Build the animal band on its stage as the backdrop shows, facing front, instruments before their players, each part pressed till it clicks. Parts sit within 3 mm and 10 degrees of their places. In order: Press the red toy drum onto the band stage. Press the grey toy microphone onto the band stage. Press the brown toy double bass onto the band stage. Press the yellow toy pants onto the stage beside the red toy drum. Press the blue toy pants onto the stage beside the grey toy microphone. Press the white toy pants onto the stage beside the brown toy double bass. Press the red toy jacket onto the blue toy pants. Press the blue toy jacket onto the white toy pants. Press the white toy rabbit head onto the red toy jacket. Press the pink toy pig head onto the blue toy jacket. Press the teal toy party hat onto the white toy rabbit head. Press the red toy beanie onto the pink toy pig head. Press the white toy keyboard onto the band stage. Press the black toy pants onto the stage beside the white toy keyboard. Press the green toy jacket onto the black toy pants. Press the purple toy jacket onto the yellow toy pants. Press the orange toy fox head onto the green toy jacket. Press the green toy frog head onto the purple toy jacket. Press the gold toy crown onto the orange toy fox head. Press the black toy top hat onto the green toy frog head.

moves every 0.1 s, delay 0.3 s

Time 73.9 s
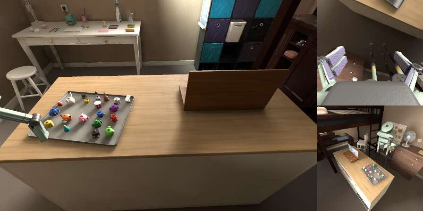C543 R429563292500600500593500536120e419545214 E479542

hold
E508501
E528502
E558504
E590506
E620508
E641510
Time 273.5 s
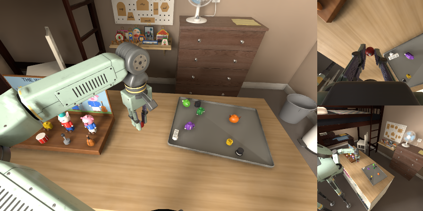C542 R481604348500600500574499567024e422556283 E505542

R433493512500503501500
R438498514500503501500
R447503515500504501500
R459506514500504501500
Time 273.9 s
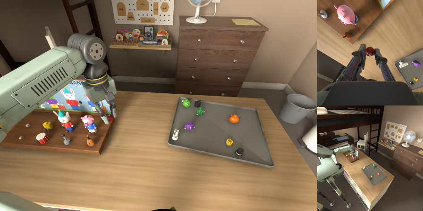C542 R452600352501600500578499563024e418555270 E505542

R475506510
R488506506
R497504504
R500502502
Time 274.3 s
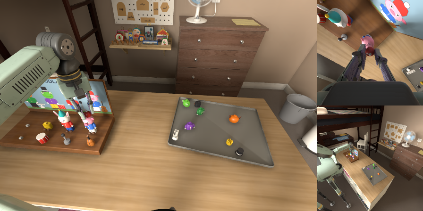C542 R432601357501600499581500559024e417558270 E505542

hold
R500500500
hold
R500501500
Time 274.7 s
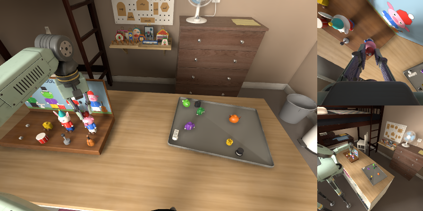C542 R430602358500600500581500559024e417559271 E505542

R500502500
R500503500
R500503500500499500500
R500503500500488500500
R500502500500476500500
R500502500500470500500
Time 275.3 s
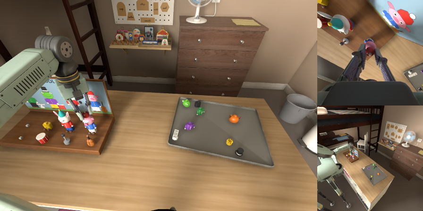C542 R430603358500600500581500559024e417559271 E505542

R500503500500469500500
R500502500500470500500
R500502500500470500500
R500502500500469500500
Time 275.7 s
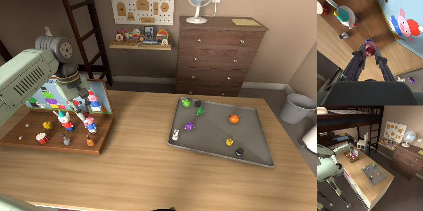C542 R430603358500600500561500579024e417558270 E505542

R500501500500471500500
R500500500500482500500
hold
hold
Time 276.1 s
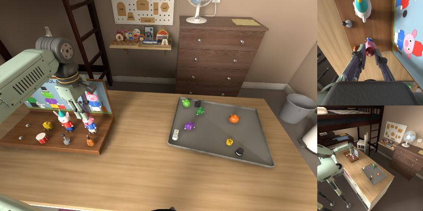C542 R430604358500600500526500597024e418556270 E505542

R500501500500503500490
R500503500500505500500
R500505500500504500500
R500506500
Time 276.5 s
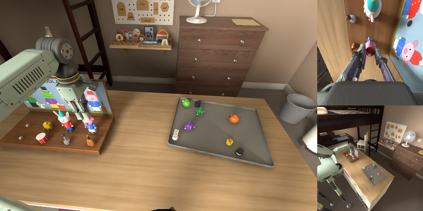C542 R430604358500600500504500600024e418555269 E505542

R500507500
R500509500
hold
hold
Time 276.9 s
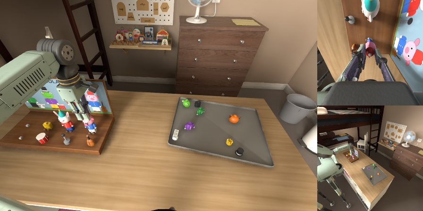C542 R430605358500600500509500600023e418556270 E505542

R500504500
R500500500
R500499500
hold
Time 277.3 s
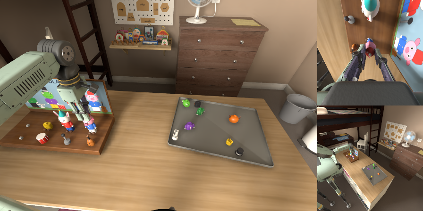C542 R430605358500600500509500600023e418556270 E505542

hold
R500499500500500500510
R500499500500500500506
hold
hold
